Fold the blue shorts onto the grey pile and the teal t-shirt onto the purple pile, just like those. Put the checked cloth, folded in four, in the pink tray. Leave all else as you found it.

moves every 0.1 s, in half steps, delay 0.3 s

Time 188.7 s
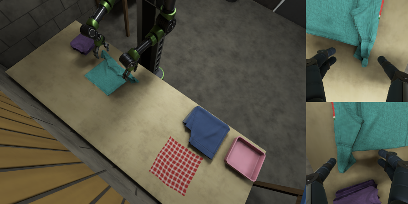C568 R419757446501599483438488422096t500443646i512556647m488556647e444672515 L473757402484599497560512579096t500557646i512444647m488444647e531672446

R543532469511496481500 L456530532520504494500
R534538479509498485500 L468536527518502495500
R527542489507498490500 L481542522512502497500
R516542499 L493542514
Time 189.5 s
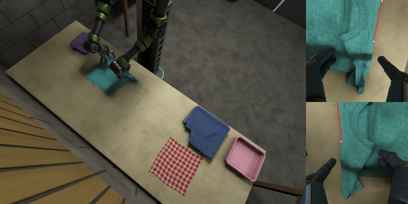C568 R430770438518598495440507420096t500443646i512556647m488556647e436671496 L462770411491598516562493578096t500557646i512444647m488444647e515670433

L502500501
hold
hold
R506500507 L504498506
R509500513 L509498513
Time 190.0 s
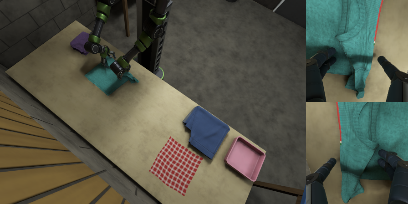C568 R430771439518598495440507420096t500443646i512556647m488556647e436671496 L462771412491598516562493578096t500557646i512444647m488444647e514670433

R518500522 L518500524
R522498528 L523500531
R526498534 L527498532
R524494533 L525494532
R525490532 L525490532
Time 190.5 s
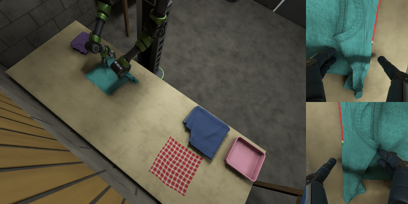C568 R432771441518598495440507420096t500443646i512556647m488556647e437671499 L464771414491598516562493578096t500557646i512444647m488444647e518671436

R525486532 L525486532
R524482529 L523482531
R523480531 L522480528
R522478528 L522478528
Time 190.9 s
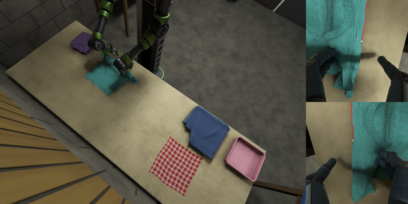C568 R436770446517598495440507420096t500443646i512556647m488556647e440672506 L468770419491598516562493578096t500557646i512444647m488444647e524672441

R520478527 L520478527
R518480524 L518480524
R514484518 L514484518
R508490511 L508490511
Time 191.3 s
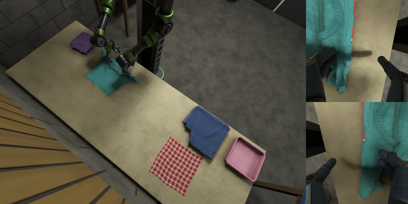C568 R440766451517598495440507420096t500443646i512556647m488556647e443672514 L472766424491598516562493578096t500557646i512444647m488444647e530672445

R504496506
hold
hold
R497500496500504500500t500503500i500496500m500497500 L498500499498498499500t500497500i500504500m500503500
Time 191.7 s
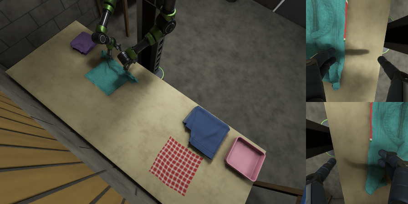C568 R442764454518598495440507420096t500443646i512556647m488556647e444672517 L474764427491598516562493578096t500557646i512444647m488444647e533672447

R494498493501508503500t500511500i500488500m500489500 L495498496497494496500t500489500i500512500m500511500
R490498489502512505500t500511500i500488500 L491498491495488496500t500489500i500512500
R487498485503514508500t500511500i500488500m500489500 L485498489495484496500t500489500i500512500m500511500
R486498482503516508500t500511500i500488500m500489500 L484498486494482495500t500489500i500512500m500511500
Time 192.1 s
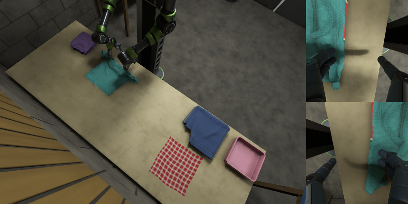C568 R442764454518598495439507421093t500444646i512554647m488554647e444672517 L474764427491598515562493579092t500556646i512446647m488446647e533672447

R484498482503518508500t500511500i500488500m500488500 L484498486494482495500t500489500i500512500m500512500
R484498482505518509500t500512500i500488500m500488500 L484498486492482494500t500488500i500512500m500512500
R484498482505518509500i500498500m500493500 L484498486492484494500i500501500m500507500
R485498480505518509500t500507498i500495499m500495499 L484496486492484494500t500493498i500505499m500505499
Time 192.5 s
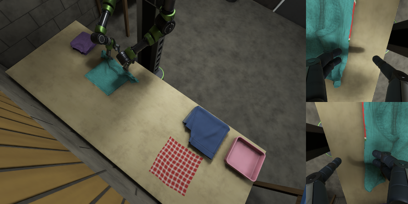C568 R439764451513599495432505427063t500459646i512538647m488540647e443672515 L472764424493599512554494584063t500541646i512462647m488460647e531672446

R484498482503518508500t500503500i500497500m500496500 L484496486494482495500t500497500i500504500m500503500
R484496482503518508500t500506499i500495500m500495499 L484498488494482495500t500494499i500506499m500505499
R484496482503516508500t500515496i500489498m500488497 L484498486494482495500t500485496i500511497m500512497
R485496480505516509500t500503500i500498500m500497500 L484498486492482494500t500497500i500502500m500503500
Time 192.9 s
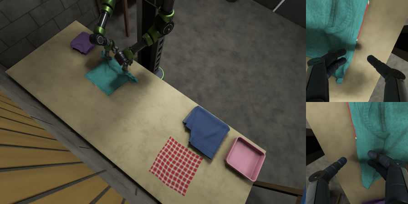C568 R436764447507600497424504435044t500470645i512531646m488531647e442672512 L469763422496600506545496589044t500530645i512469646m488469647e529672444

R484498482505518509500t500497502m500501501 L483498485492482494500t500503501i500499501m500499501
R484502482502518505500t500493502 L483502485495484496500i500496502
R486506482501516503500t500496501 L485506484498484499500t500504501
R486510482500516500500 L486508482500484500500
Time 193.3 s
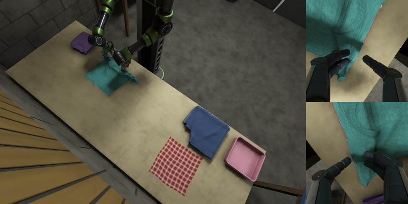C568 R433763444502600499418501443029t500478644i512524646m488523646e441672509 L466763419499600502534499594029t500522644i512476645m488476646e527672443

R487510481500516500500m500501500 L486510482500484500500
R487510481500516500500 L486510482500484500500
R489510481499516502500 L486510482500484500500
R489508486499514502500 L487508485499486502500
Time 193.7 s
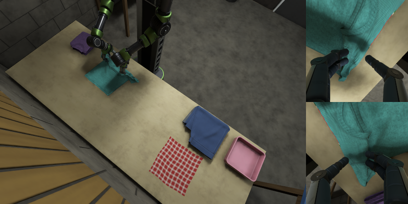C568 R430764441500600500412501452037t500472646i512526646m488526647e440672506 L463764416500600500524500597037t500528645i512473647m488473647e524672441

R492506489500510500500 L492506489500490500500
R496502494500506500500
hold
R501500503
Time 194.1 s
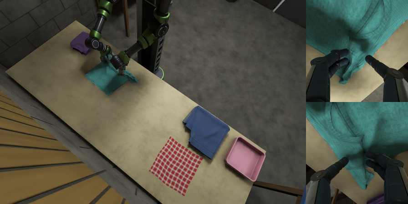C568 R428766437500600500408500461037t500472646i512527646m488527647e439672503 L460766413500600501515499599037t500528645i512473647m488473647e521672439

hold
hold
hold
hold
hold
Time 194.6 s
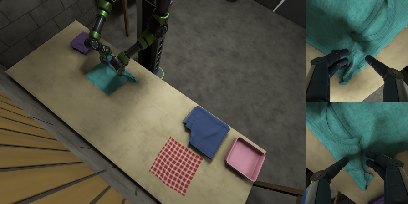C568 R428767437500600500407500462037t500472646i512527646m488527647e438672502 L460766412500600501514499599037t500528645i512473647m488473647e520672438

R504498502
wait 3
R501508503 L501508503
R501516503 L501516503
R501520503 L501520503
R502520501 L501520503
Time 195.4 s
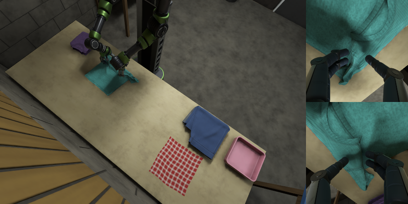C568 R428767437500600500407500462037t500472646i512527646m488527647e438672502 L460766412500600501514499599037t500528645i512473647m488473647e520671438

R504522502 L501522503
R504520502 L501520503
R502514501 L501514503497498501500
hold
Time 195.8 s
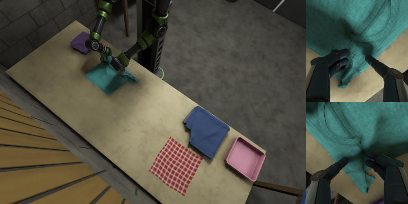C568 R428770437500600500407500462037t500472646i512527646m488527647e438672500 L460770412500600501514499599037t500528645i512473647m488473647e519671437

hold
hold
R503500504t500503500i500498500m500497500 Lt500498500i500503500m500503500
Rt500505500i500496500m500495500 L501500503t500495500i500505500m500505500
